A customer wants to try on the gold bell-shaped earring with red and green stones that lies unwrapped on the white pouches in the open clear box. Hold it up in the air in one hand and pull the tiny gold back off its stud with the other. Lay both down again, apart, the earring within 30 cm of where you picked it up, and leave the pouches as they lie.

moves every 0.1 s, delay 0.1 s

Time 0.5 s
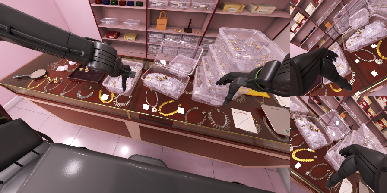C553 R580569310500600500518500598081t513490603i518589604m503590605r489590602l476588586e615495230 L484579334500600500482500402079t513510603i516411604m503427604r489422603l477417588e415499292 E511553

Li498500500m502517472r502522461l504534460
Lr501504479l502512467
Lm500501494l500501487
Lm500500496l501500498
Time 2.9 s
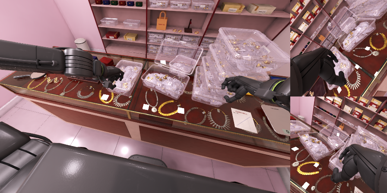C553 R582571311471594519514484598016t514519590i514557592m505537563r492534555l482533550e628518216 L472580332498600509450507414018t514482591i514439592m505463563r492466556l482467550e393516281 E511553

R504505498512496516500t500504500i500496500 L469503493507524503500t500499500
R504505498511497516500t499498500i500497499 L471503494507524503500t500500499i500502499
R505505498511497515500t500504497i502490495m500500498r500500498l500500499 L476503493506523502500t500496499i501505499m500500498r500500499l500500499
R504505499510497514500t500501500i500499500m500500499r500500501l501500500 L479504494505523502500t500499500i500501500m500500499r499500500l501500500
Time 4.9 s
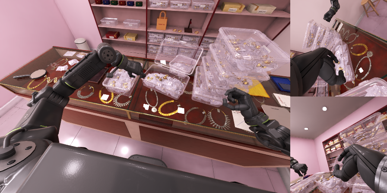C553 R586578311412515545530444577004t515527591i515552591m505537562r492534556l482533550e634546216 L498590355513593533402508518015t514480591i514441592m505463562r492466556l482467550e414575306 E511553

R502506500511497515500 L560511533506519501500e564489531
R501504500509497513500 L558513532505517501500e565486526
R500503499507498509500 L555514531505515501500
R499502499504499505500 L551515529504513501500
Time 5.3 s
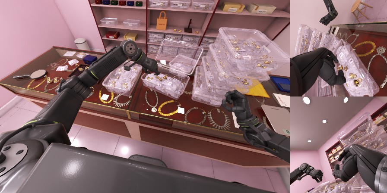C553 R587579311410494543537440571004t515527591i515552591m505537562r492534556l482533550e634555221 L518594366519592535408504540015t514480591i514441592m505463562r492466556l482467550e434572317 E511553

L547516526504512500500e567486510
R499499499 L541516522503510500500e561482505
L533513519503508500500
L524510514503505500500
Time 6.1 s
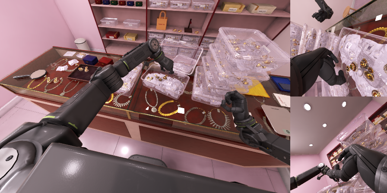C553 R587580311410488541540439569004t515527591i515552591m505537562r492534556l482533550e634557222 L542601379525590535419499558015t514480591i514441592m505463562r492466556l482467550e469563320 E511553

hold
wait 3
R498499499 L497498497
hold
hold
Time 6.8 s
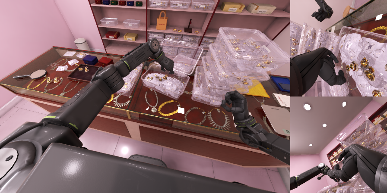C553 R587580311410488541540439569004t515527591i515552591m505537562r492534556l482533550e634557222 L542602379524590536418499558015t514480591i514441592m505463562r492466556l482467550e469563320 E511553

R498499498 L498499498
hold
L499499498500501500500
R499499499
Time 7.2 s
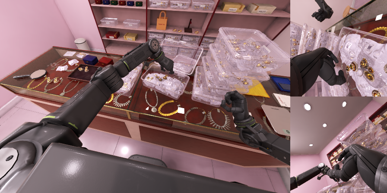C553 R587580311410488541540439569004t515527591i515552591m505537562r492534556l482533550e634557222 L542601379525590536418499558015t514480591i514441592m505463562r492466556l482467550e468563320 E511553

L499501499500500499500t500499499i500501499r500500499
L499505500500499499500t501496499i501504499m500500499l501500499
L500510502500497499500t500499500i500501500m499500500
L501515503500496498500t500496499i500503499m500500499r500500499
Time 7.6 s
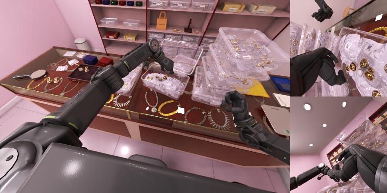C553 R587579311410488541540439569004t515527591i515552591m505537562r492534556l482533550e634557222 L542602379525590535418500558013t514479590i514442591m505463562r492466555l482467550e469564320 E511553

L502518503500496498500t500501501i500500501m500500501r500500501
L502518502t500501500l500500501
L501515501500498499500i500499501r500500501
L500511500
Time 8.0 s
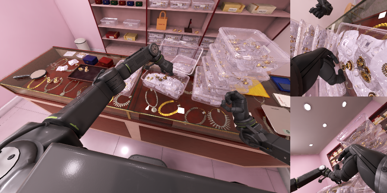C553 R587579311410488541540439569004t515527591i515552591m505537562r492534556l482533550e634557222 L543608381525590536416502555011t514477591i515444592m505463562r492466556l482467550e471566319 E511553

L499507499
hold
hold
hold
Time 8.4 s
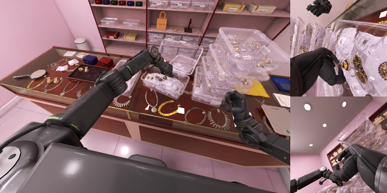C553 R587579311410488541540439569004t515527591i515552591m505537562r492534556l482533550e634557222 L543611381525590536416502554012t514478590i515443592m505463563r492466556l482467550e472567319 E511553

hold
Lt500495500i500505500
hold
Li500505500
Lt500501500i500501499
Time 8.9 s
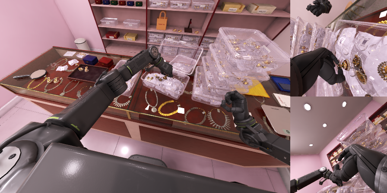C553 R587579311410488541540439569004t515527591i515552591m505537562r492534556l482533550e634557222 L543611381525590536416502554008t514475591i515446592m505463563r492466556l482467550e472567319 E511553

Lt501498498i501504497m500500498r500500498l500500499
Lm500500497l500500498
Lt501496499i501504499r500500497
Lt501496499i501505499m500500497l500500498
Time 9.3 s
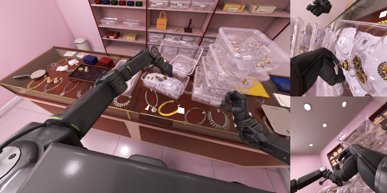C553 R587579311410488541540439569004t515527591i515552591m505537562r492534556l482533550e634557222 L543611381525590536416502554008t514476590i515447591m505463561r492466554l482467549e472567319 E511553

Lt501495498m500500497r500500498l500500498
Lt501493498i501506498r500500498
Lt501492497i501507497m500500498r500500498l501499498
hold
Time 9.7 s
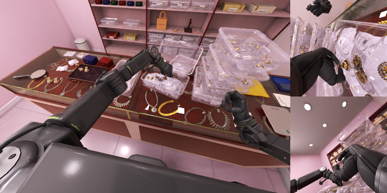C553 R587579311410488541540439569004t515527591i515552591m505537562r492534556l482533550e634557222 L543611381525590536416502554008t515476591i515448592m505463557r492466552l482467547e472567319 E511553

Lt501491496i501509496m500500498r500499498l500499498
hold
Lt501489495i502510495m500500498r500499498l500500498
hold
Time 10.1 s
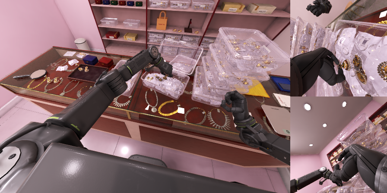C553 R587579311410488541540439569004t515527591i515552591m505537562r492534556l482533550e634557222 L543611381525590536416502554008t515476591i515448592m505463555r492466550l482466545e472567319 E511553

L499497498
L499494498m500499498r500499498l500499499
L499487496499500498500
L499478492499501495500t501491496i501509496l500499499
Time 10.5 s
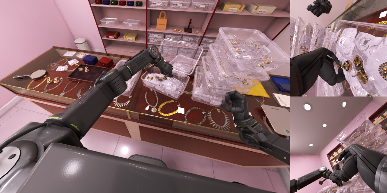C553 R587579311410488541540439569004t515527591i515552591m505537562r492534556l482533550e634557222 L543610381525590536416502554007t515475590i516448592m505463554r492465548l482465543e472567319 E511553

L500471485497502489500t501494497i500506497r499499499
L501466479496502483500t500496498i499505498
L502468473495503479500t501495498i500506497e465520497
L502472469495503477500t501493497i501507497e467525495
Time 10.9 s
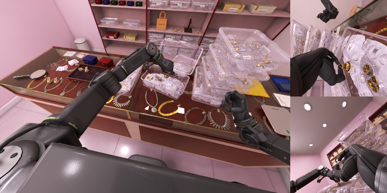C553 R587579311410488541540439569004t515527591i515552591m505537562r492534556l482533550e634557222 L544601376536587533417514555008t515475590i515448592m505462553r491464547l482465543e465569320 E511553

L503478466494503476500t501492497e471529491
L503483464494503475500t501491496i502508496
L504486464494504475500t501490496i502509495
L504488464494504475500i502510495
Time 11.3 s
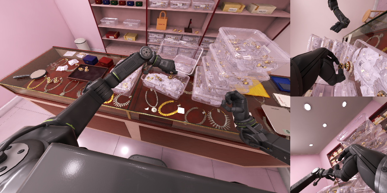C553 R587579311410488541540439569004t515527591i515552591m505537562r492534556l482533550e634557222 L546593366559576527426538556008t515475590i515448592m505462553r491464547l482465543e455577317 E511553

L505488465494504475500
L505489465494504475500
L505488465494503475500
R498499499 L505489464494503475500
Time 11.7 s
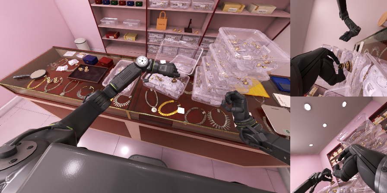C553 R587579311410488541540439569004t515527591i515552591m505537562r492534556l482533550e634557222 L549589354578559520442559556007t515475591i516448592m505462553r491464547l482465543e451589311 E511553

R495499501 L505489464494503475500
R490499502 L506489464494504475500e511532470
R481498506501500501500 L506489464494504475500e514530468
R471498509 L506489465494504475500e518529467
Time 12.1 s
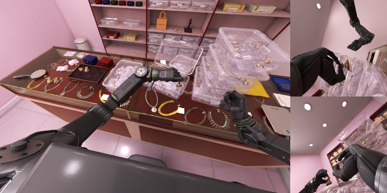C553 R586579312410488541540439569004t515527591i515552591m505537562r492534556l482533550e634557223 L551585343592536513462576553007t515475591i516448592m505462553r491464547l482465543e452601301 E511553

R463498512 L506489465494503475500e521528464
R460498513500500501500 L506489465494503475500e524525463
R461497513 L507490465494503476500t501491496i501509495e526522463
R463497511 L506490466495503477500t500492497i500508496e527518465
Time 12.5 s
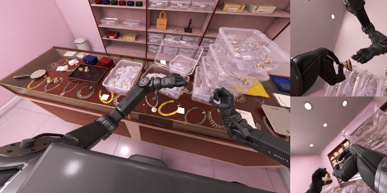C553 R575579316410486541541440569004t515527591i515552591m505537562r492534556l482533550e633563226 L554581331599510509487587548006t515474590i516449592m505462553r491464547l482465543e458610290 E511553

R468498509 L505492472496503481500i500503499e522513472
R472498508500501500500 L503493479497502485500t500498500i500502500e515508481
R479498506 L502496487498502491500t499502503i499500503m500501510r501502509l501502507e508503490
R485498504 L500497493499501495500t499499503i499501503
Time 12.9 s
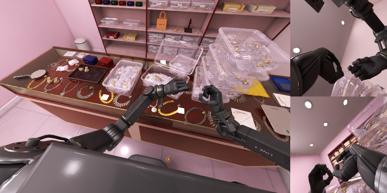C553 R565578320410486542541440568004t515527591i515552591m505537562r492534556l482533550e631569231 L556577323599490506507589544000t515467588i516456589m505462553r491464547l482465543e465615280 E511553

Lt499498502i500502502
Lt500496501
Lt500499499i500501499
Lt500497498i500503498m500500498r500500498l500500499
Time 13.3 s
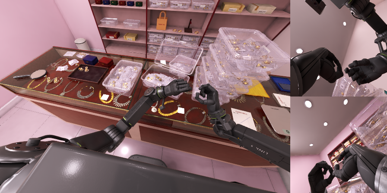C553 R562578320410486542541440568004t515527591i515552591m505537562r492534556l482533550e631571233 L556577322599487505509590544000t514466591i516456592m505463562r492466556l482467550e466616279 E511553

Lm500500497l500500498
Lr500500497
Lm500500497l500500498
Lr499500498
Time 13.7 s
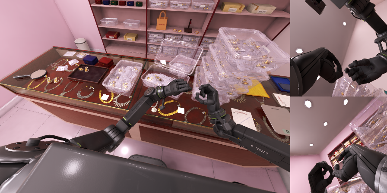C553 R562578320410486542541440568004t515527591i515552591m505537562r492534556l482533550e631571233 L556577322599487505509590544000t514466590i516457591m505463560r492466553l482467548e466616279 E511553

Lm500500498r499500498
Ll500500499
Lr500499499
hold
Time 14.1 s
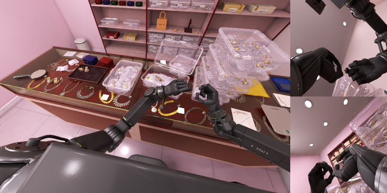C553 R562578320410486542541440568004t515527591i515552591m505537562r492534556l482533550e631571233 L556577322599487505509589544000t514466590i516457591m506463558r492465551l482467546e466616279 E511553

hold
L498500502500500502500t501500500i500500499m500500501r500500501
L497500505501499504500t500507501i499492500m500500502r500500502l500500501
L495501512502499509500t500513501i498485501m500501503r500500503l500500503
L492501518504498514500t499513501i498485500m500501503r500500502
L491501523505498518500m500500502r500500502
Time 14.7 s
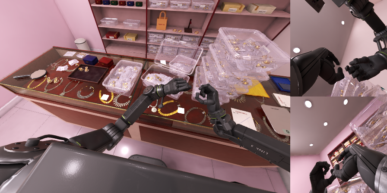C553 R562578320410486542541440568004t515527591i515552591m505537562r492534556l482533550e631571233 L556578324600493506504589545006t514474591i515447592m506464560r492465553l482467548e464615281 E511553

L490502526505497521500t500504500i500497500m500499502
L490502527505497522500t500501499l500500501
L490503528505496522500r500501501
L490502528505496522500e475471536
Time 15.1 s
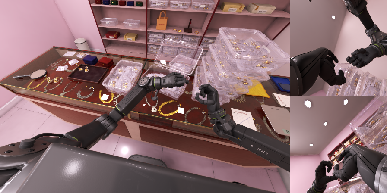C553 R562578320410486542541440568004t515527591i515552591m505537562r492534556l482533550e631571233 L553579333598516509482585549015t514480591i514441592m506463562r492465555l482467550e457610291 E511553

L490502528505497522500
L490502529505497522500
L490503528506497522500
L491502528506497522500
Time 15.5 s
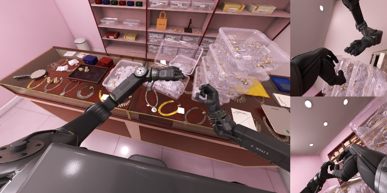C553 R562578320410486542541440568004t515527591i515552591m505537562r492534556l482533550e631571233 L550581342591538513461575553015t514480590i514441592m506463562r492466555l482467550e450601302 E511553

L491502528506497523500
L491502527505497522500
L491503526505496521500
L492502521504497517500
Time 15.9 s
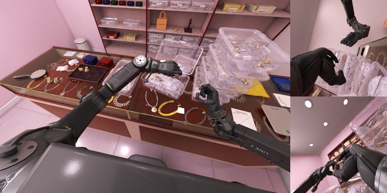C553 R562578320410486542541440568004t515527591i515552591m505537562r492534556l482533550e631571233 L547583352579559519442559556015t514480590i514441592m506463562r492466555l482467550e447589310 E511553

L494501516503497513500
L495500510502499508500
hold
L498499501
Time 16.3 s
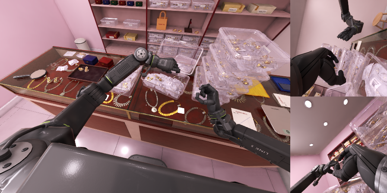C553 R562578320410486542541440568004t515527591i515552591m505537562r492534556l482533550e631571233 L545584357569569523433549556015t514480590i514441592m506463562r492466555l482467550e447582315 E511553

hold
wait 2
L500499500503501501500
L502499502506502501500
L504500506511504503500
